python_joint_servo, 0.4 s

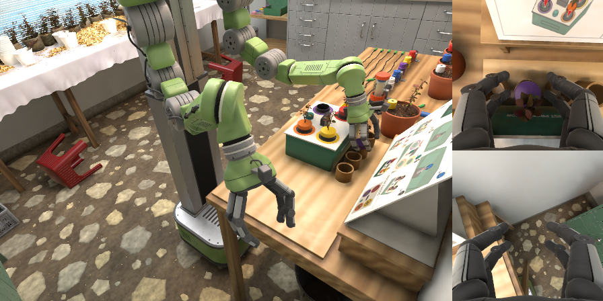R joints 23 4 62 59 143 113 -127, 624 -427 250, 50 -21 -84, -39 -92 0, 61, tips 19 -39 146, 18 39 147, -18 39 146, -18 -39 147. L joints -5 1 53 50 149 97 -115, 642 159 79, 39 0 -92, 0 -100 0, 60, tips 19 38 147, 18 -38 147, -18 -38 146, -18 38 146. Torso joints 729. Base. Camera 803 -691 707, -55 55 -63, 77 63 -11
right.servo_j([0.399, 0.076, 1.090, 1.027, 2.492, 1.972, -2.215])
right.gripper.move(0.061)
right.move_thumb(0.019, -0.039, 0.146)
right.move_index(0.018, 0.039, 0.147)
right.move_middle(-0.018, 0.039, 0.146)
right.move_ring(-0.018, -0.039, 0.147)
left.servo_j([-0.081, 0.013, 0.918, 0.877, 2.601, 1.687, -2.007])
left.gripper.move(0.060)
left.move_thumb(0.019, 0.038, 0.147)
left.move_index(0.018, -0.038, 0.147)
left.move_middle(-0.018, -0.038, 0.146)
left.move_ring(-0.018, 0.038, 0.146)
torso.move(0.729)
base.move(0.000, 0.000, 0.000)

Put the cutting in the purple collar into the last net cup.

right.gripper.move(0.062)
right.move_ring(-0.018, -0.038, 0.147)
left.gripper.move(0.036)
left.move_thumb(0.019, 0.025, 0.147)
left.move_index(0.018, -0.025, 0.147)
left.move_middle(-0.018, -0.025, 0.147)
left.move_ring(-0.018, 0.025, 0.147)
